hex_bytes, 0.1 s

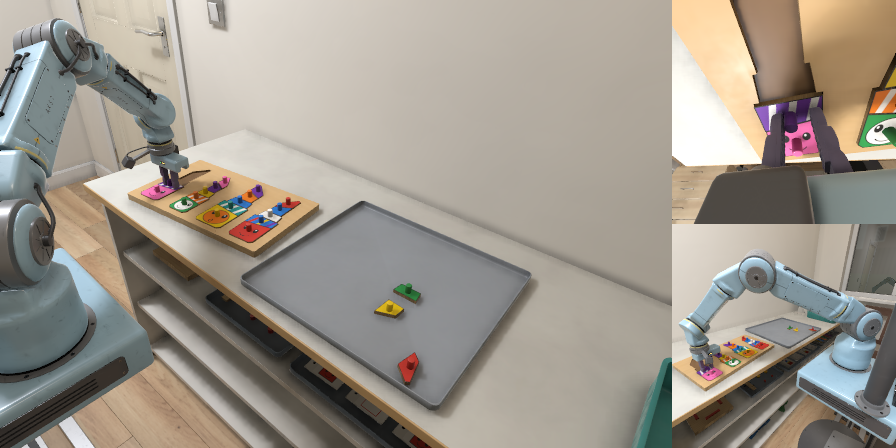R -444 600 1101, 0 100 0, 85 0 -53, 26. Base. Camera 637, 2 55 83, 100 -4 0

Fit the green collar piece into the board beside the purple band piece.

7FE7EE759800800800A29800800800
